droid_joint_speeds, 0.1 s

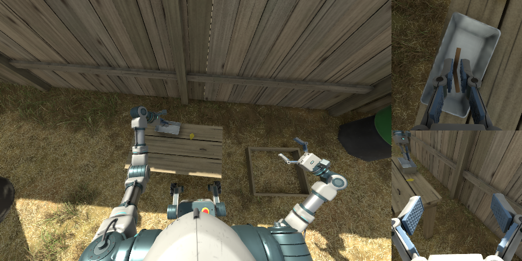R joints 8 26 54 108 113 -84 102, 427 -457 265, 74 67 -7, 66 -71 26, 96. L joints 59 7 -1 72 37 -103 105, 653 181 82, 6 -48 -88, -99 -13 0, 10. Torso joints 90. Base. Camera 289 -4 891, 36 -1 -93, -4 -100 0

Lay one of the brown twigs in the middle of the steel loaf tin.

[0.00, 0.00, 0.00, 0.00, 0.00, 0.00, 0.00, 0.00, -0.03, -0.04, -0.03, -0.17, -0.05, 0.19, -0.08, 0.93, 0.000, 0.000, 0.000, 0.00]
